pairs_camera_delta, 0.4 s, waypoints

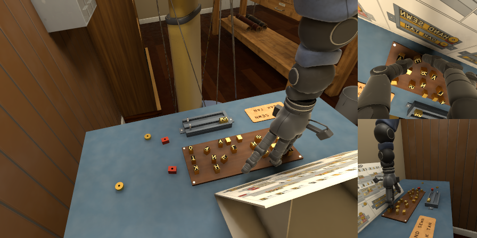R 296 100 574, 10 73 68, -82 45 -36, 73, tips 0 -22 177, 15 21 178, -15 125 157. Base. Camera 528, -10 -73 -68

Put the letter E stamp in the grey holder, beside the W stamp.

position x=+0 y=+0 z=+0 grip=-10 thumb thumb_x=+0 thumb_y=+6 thumb_z=+0 index index_x=+0 index_y=-7 index_z=-1 middle middle_x=+0 middle_y=+1 middle_z=-1 | base forward=+0 left=+0 turn_left=+0.0
